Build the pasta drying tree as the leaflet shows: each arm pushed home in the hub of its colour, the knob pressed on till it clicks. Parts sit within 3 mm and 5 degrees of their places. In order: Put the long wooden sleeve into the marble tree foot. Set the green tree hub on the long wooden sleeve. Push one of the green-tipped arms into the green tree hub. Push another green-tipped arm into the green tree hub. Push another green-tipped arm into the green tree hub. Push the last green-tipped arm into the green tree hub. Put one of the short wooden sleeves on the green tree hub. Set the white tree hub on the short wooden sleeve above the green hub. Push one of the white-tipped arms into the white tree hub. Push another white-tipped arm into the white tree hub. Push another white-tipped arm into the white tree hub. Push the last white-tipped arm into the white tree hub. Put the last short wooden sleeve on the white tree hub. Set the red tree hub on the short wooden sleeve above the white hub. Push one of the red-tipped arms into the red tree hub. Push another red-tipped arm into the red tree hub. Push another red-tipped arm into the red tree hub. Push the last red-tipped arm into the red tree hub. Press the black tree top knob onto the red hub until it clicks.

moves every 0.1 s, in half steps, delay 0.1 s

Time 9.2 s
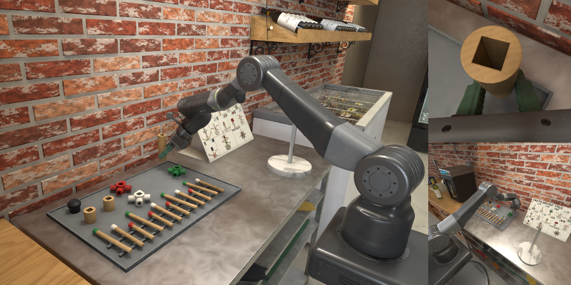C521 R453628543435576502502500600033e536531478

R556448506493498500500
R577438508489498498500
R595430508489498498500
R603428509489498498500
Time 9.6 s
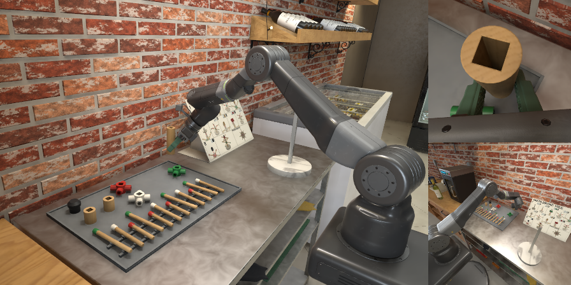C521 R464619544435576497502505600033e544523479

R604428511490500500500
R605430512490500500500
R607432511491502501500
R607432511492502503500
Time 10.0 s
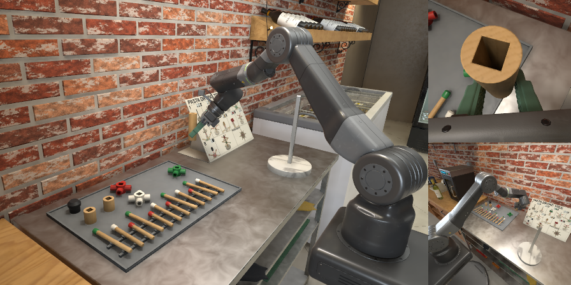C521 R486604547435575492502512599033e558510479

R607430511495502504500
R607430511495504504500
R605430512496504505500
R605432512499504506500
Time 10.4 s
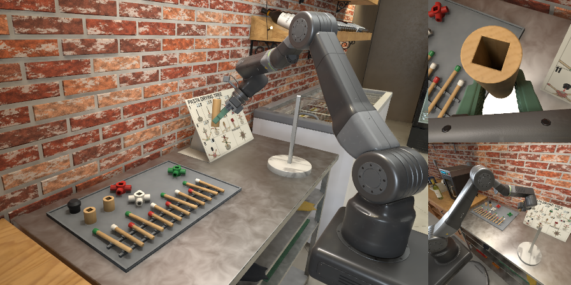C521 R511588550432573490504517598033e576498477

R605432512501506504500
R607432511501506504500
R605432512504506505500
R607432514506508505500
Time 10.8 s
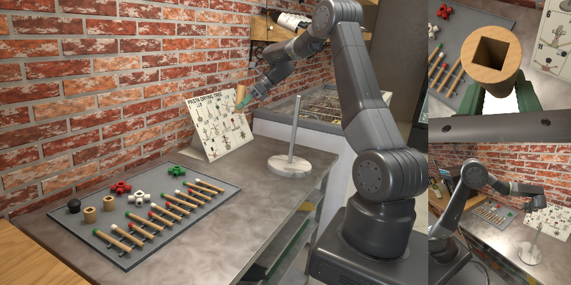C521 R534573554429570494508517598033e589490473

R607434514506508505500
R608434513509508506500
R608438513510506503500
R611444513510506500500
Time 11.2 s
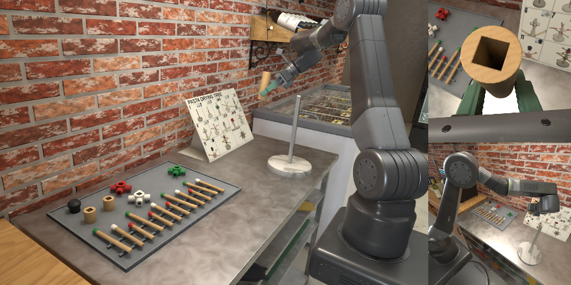C521 R555561557426567501513512598033e598486469

R609456514512506496500
R605468512511504492500
R589486507508502487500
R571502505504500485500
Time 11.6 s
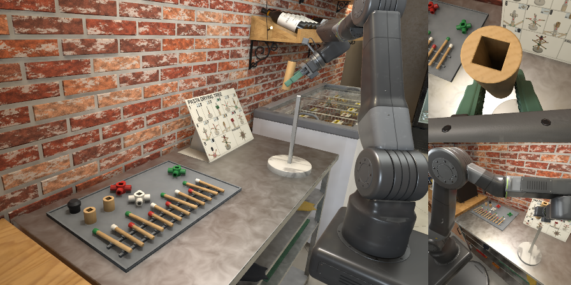C521 R581551561429569510517503599033e608484465

R546510502502498486500
R527510500500498490500
R510504497
R503500498500500497500
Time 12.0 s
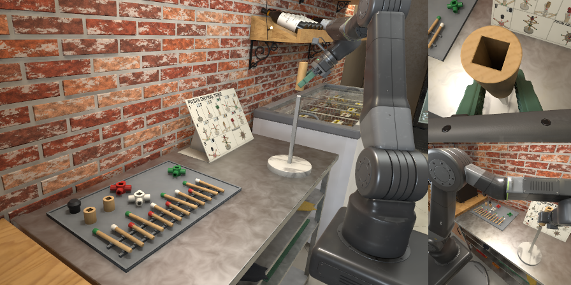C521 R589553562434575510516500599033e610484466

hold
hold
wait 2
R498498497
hold
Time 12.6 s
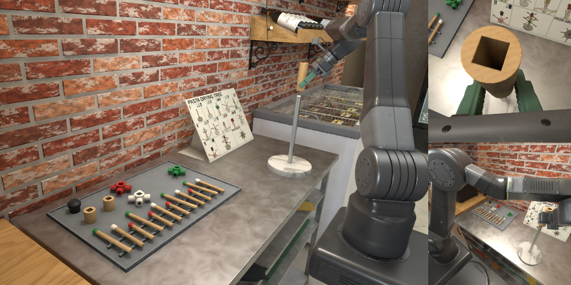C521 R590553562435576510516500599033e610484466

hold
hold
R496510495
R496520495
R496524495
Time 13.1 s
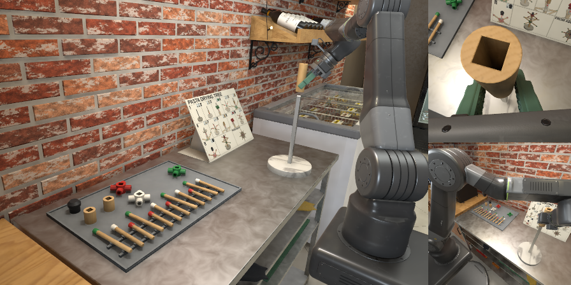C521 R589556561435576510516500599033e609485467

R499522496
R499518496500498500500
R500514497
R499514498
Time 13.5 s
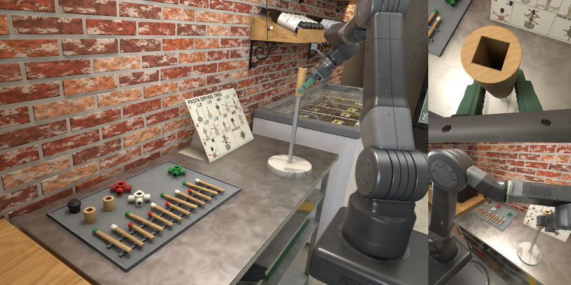C521 R589559561435575511515499599033e609485467

hold
hold
R496512498497496500500
R496512498497492500500
